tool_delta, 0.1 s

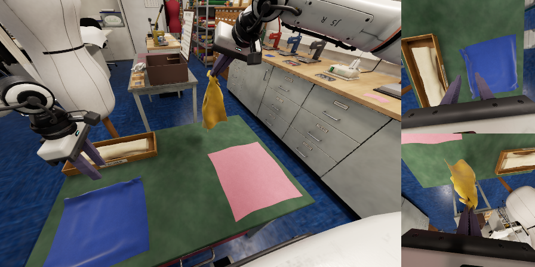R 49 176 511, -34 75 57, -94 -30 -16, 2. L -332 380 238, 0 100 0, 29 0 -96, 42. Base. Head -17 43. Camera 1298, 0 68 73, 100 0 0

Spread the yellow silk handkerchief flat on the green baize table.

R515530465495498499498 L500500500500500500500 B500500500
